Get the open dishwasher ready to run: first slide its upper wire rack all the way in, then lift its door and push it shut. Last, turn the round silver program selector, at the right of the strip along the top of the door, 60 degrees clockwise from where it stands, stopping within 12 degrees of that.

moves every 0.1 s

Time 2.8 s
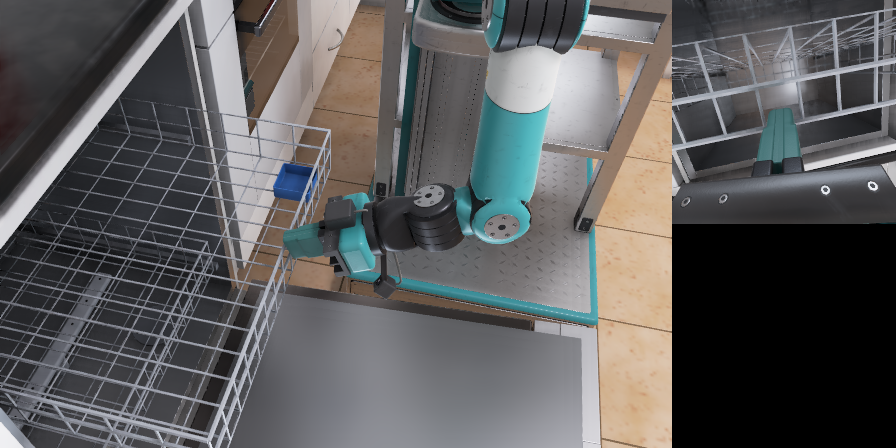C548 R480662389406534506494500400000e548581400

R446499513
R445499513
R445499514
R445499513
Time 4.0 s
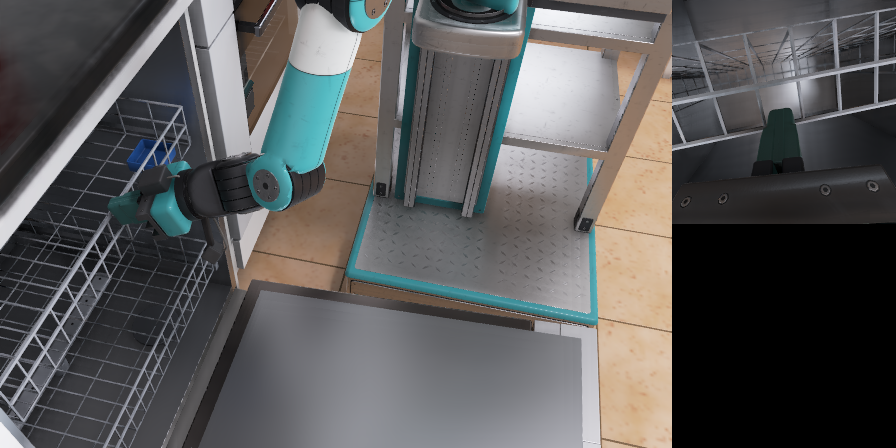C548 R421662404406534506494500400000e501583416

R482499504
R487499503
R498501499500499500510
R500502500500500500505
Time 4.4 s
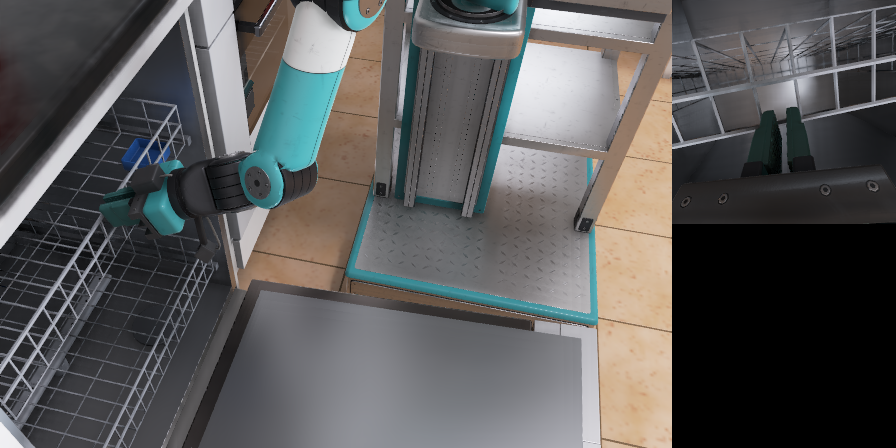C548 R419662404406534505494500400008e499583417

hold
hold
hold
R515501499499500499500
R532501499
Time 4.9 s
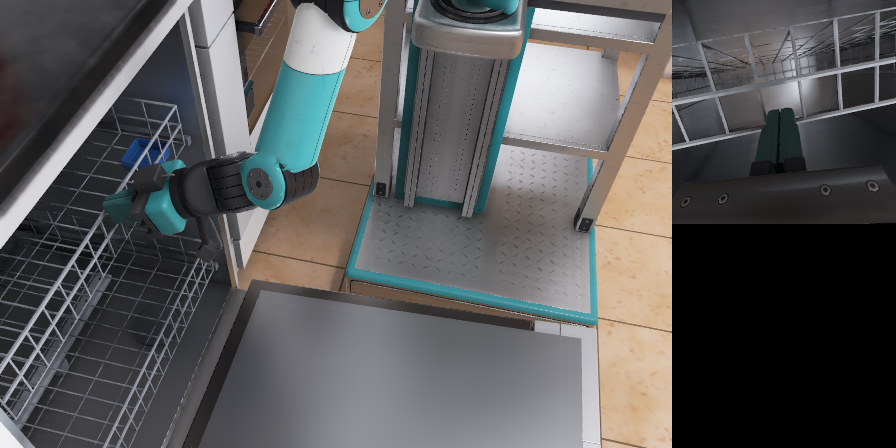C548 R422662404406534506494499400000e500583417

R549500498504499500500
R560503500511497501500
R565505501519494502500
R563507503525492502500
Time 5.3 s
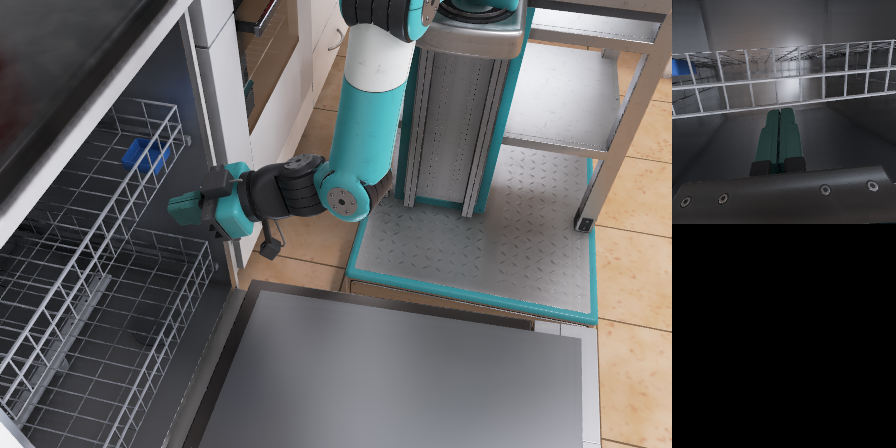C548 R445663404406532506499514401000e515582408

R562508504529490503500
R558509504531490504500
R555510504531491504500
R554510504531491504500
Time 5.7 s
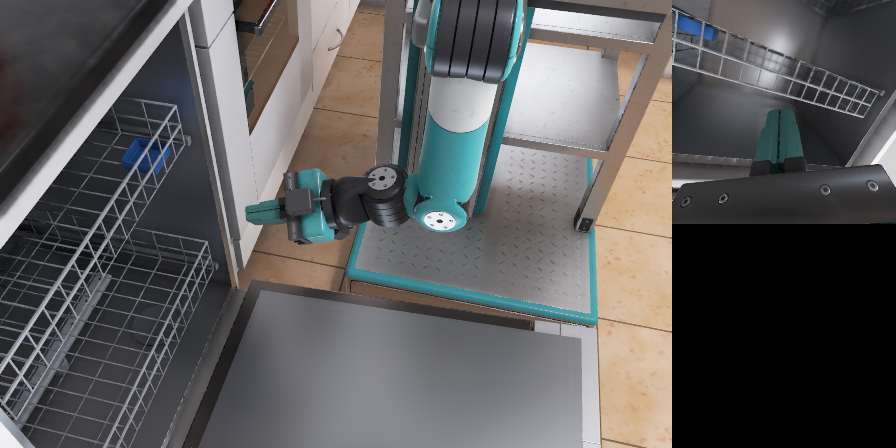C548 R471667406403525505510555417000e537591399

R552510504531490504500
R551511505532490505500
R549512505531490506500
R548511504530490507500
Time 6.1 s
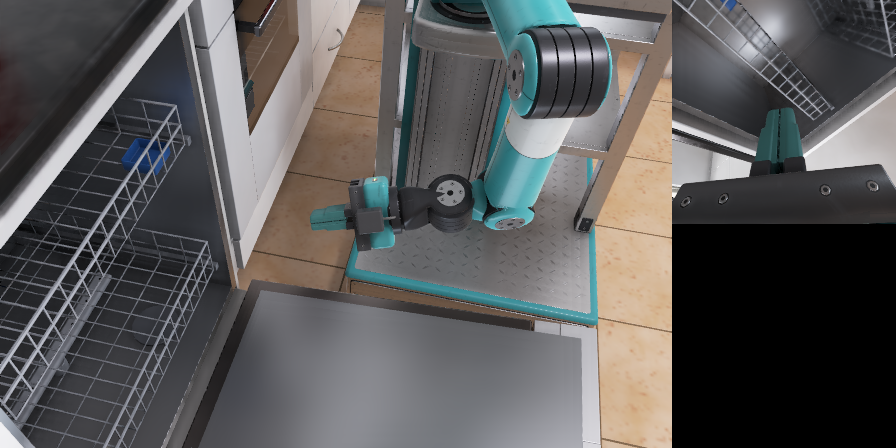C548 R493671408401517499515587453000e562601398

R548511503530490507500
R547512503530490508500
R546512504530489508500
R546512504529489508500
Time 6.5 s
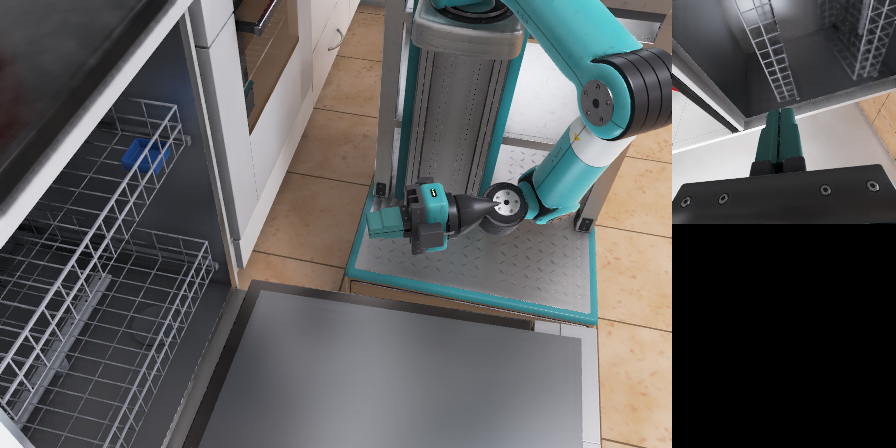C548 R513676410401508489508600497000e587612405

R545513503529489509500
R545514503529489509500
R545513503529489509500
R545513503529489510500
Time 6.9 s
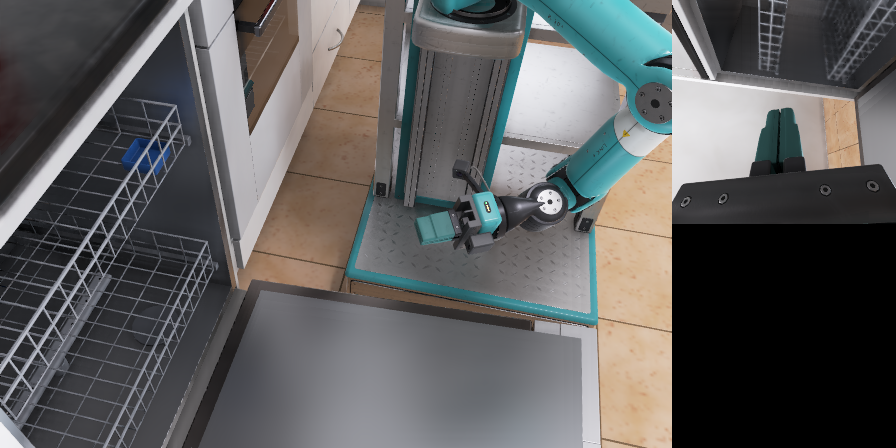C548 R532682411403502474492592538000e608620420

R545514503529489510500
R544515503529489509500
R545515503529488509500
R545515504529488510500
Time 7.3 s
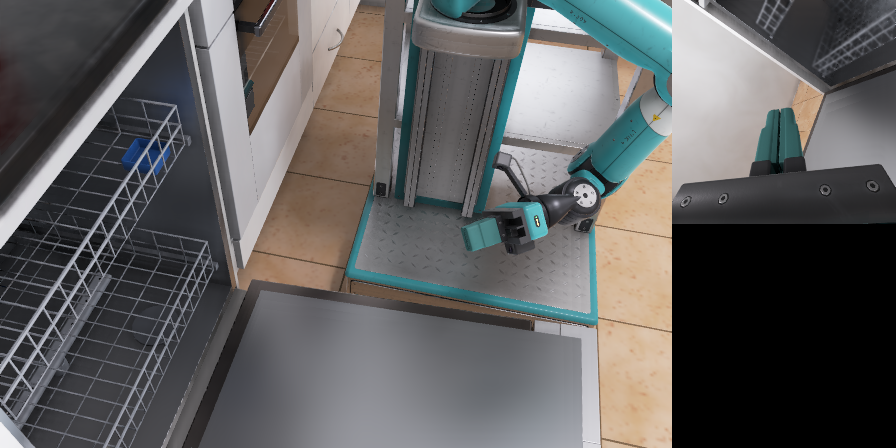C548 R551688413409503459471565570000e623625438

R545516504528489510500
R544516504528489510500
R544516503528489509500
R544516504528489509500
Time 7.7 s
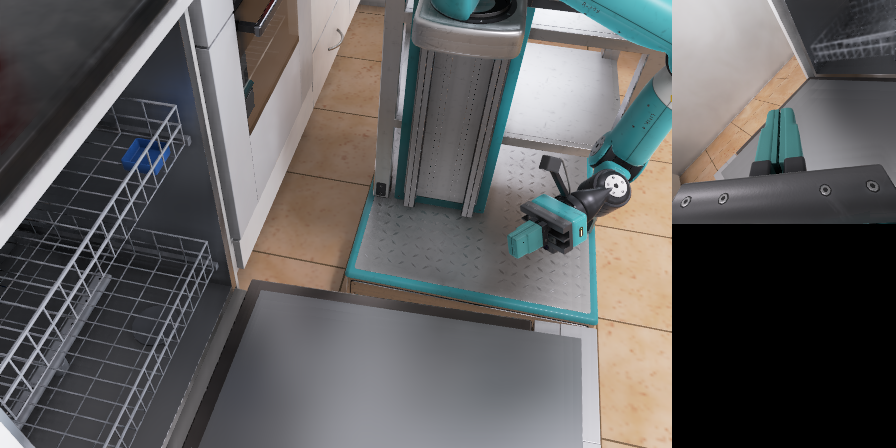C548 R571695415416510446450526583000e631625453

R544516504529488510500
R544516505529488510500
R545516505529488510500
R545516505528488510500
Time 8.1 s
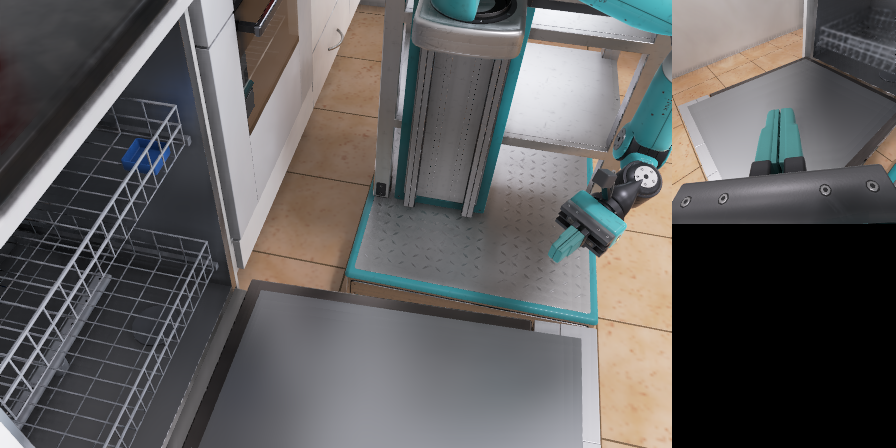C548 R590702417424522439436483575000e635624464

R544516505528488510500
R543517506528488510500
R543516506529488510500
R542516507529487509500
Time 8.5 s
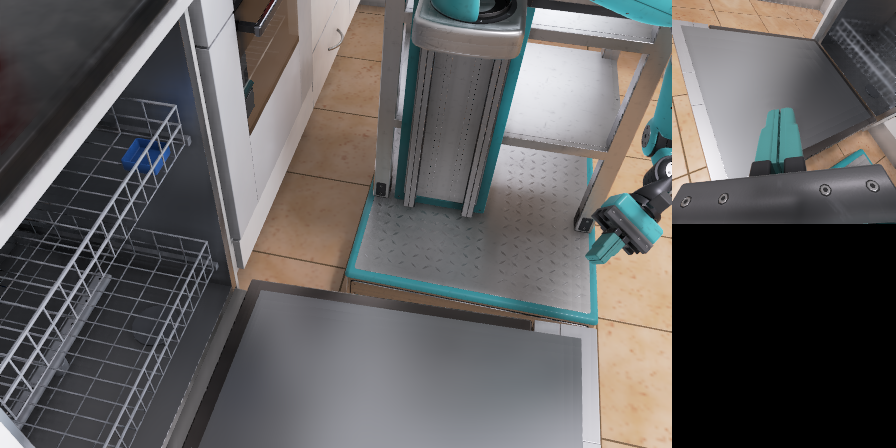C548 R609709420430537439430447548000e636623469

R541515506529487509500
R540515507529487509500
R538515507528488508500
R535513507526488507500
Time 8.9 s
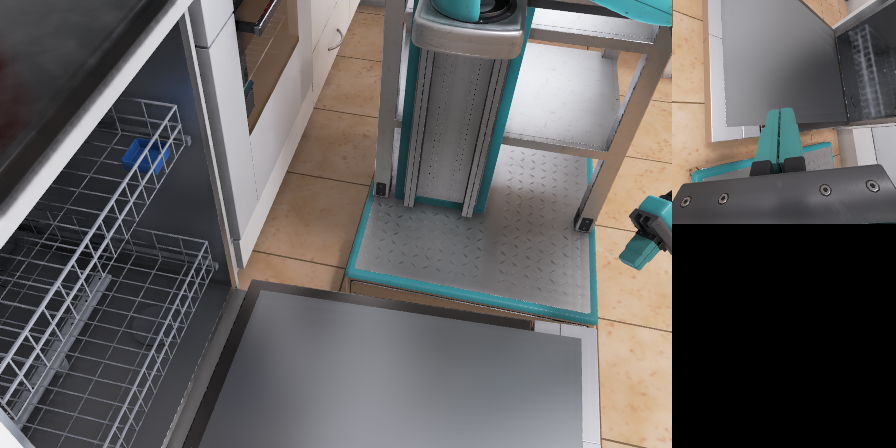C548 R626715423435553446433426507000e636625470

R525509505520490505500
R516506503513493503500
R507503501506497502500
hold
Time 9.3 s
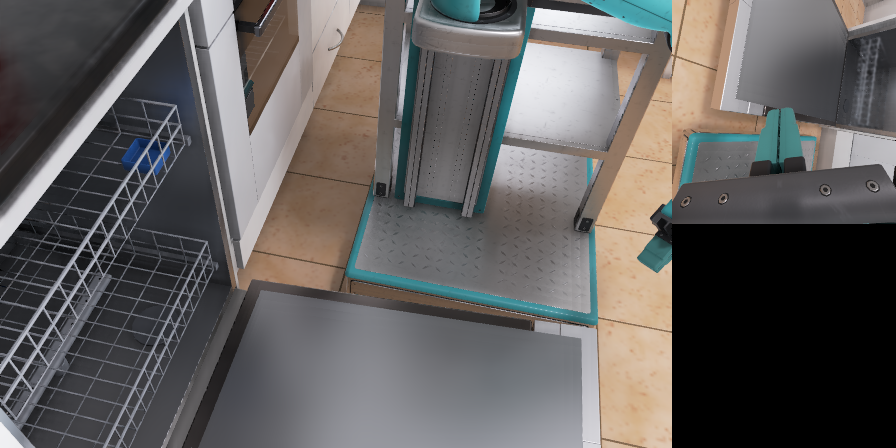C548 R634718424437560451438423484000e635627470

R500500500
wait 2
R500502500
R500507500e500506500
R500513500e501511500
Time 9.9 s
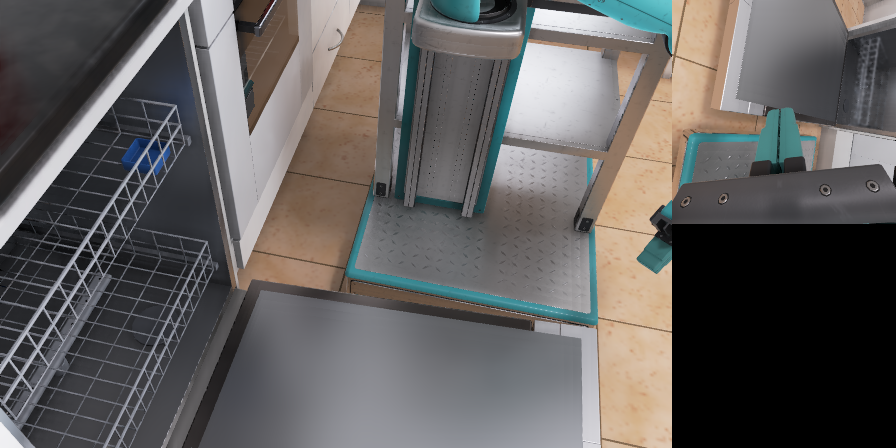C548 R634719424437560451438423484000e635629471

R500517500e501516500
R501520500e500520500
R500526500e498527500
R500528500e498529500
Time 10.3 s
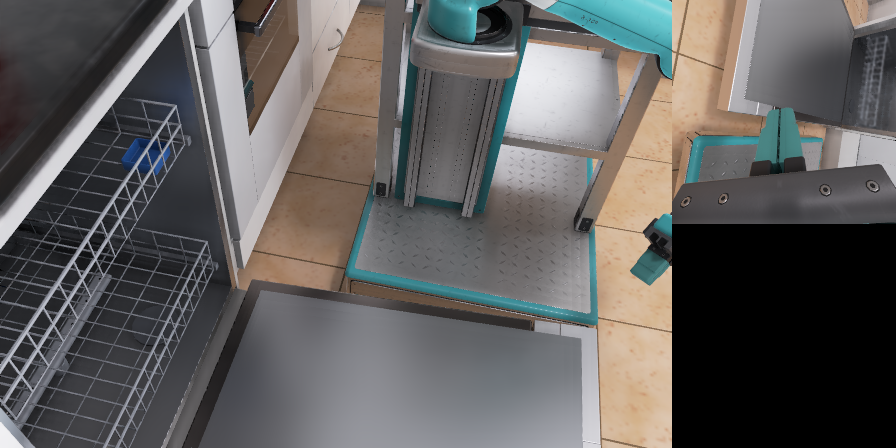C548 R634729424437560451438423484000e635638471

R500525500e499526500
R500524500e499524500
R500522500e500522500
R500522500e500522500
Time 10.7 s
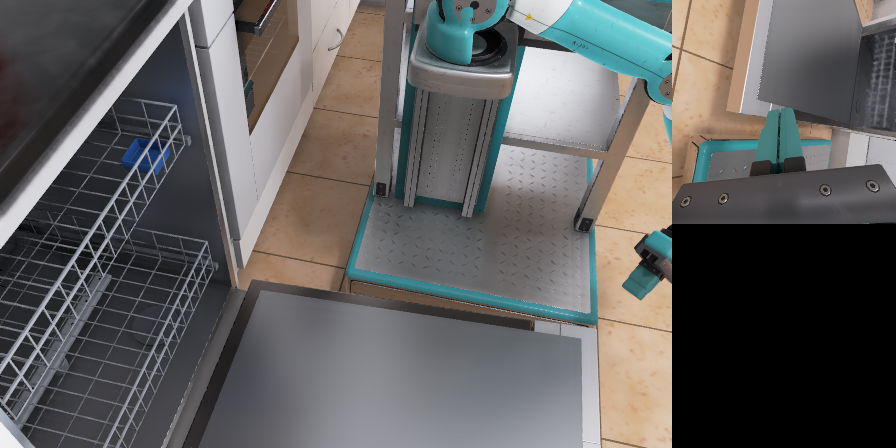C548 R634740424437560451438423484000e635649471

R500521500e500520500
R500522500e500522500
R500522500e500521500
R500522500e500521500
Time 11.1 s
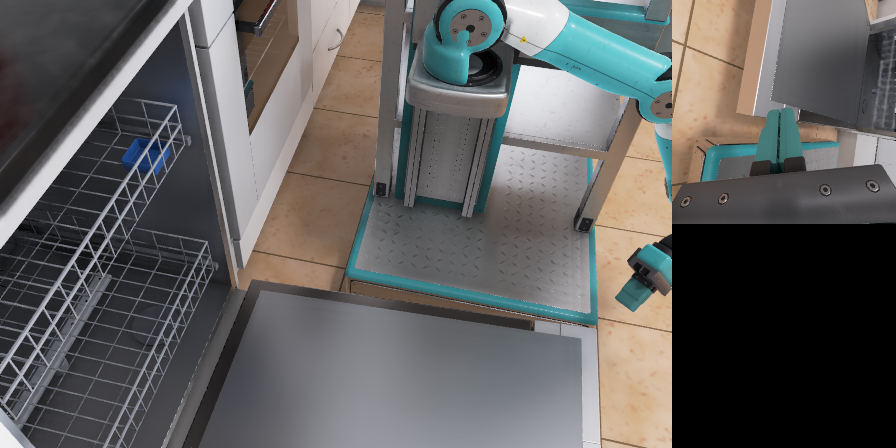C548 R634749424437560451438423484000e635659471

R500522500e500522500
R500523500e500523500
R500523500e500523500
R500522500e500521500
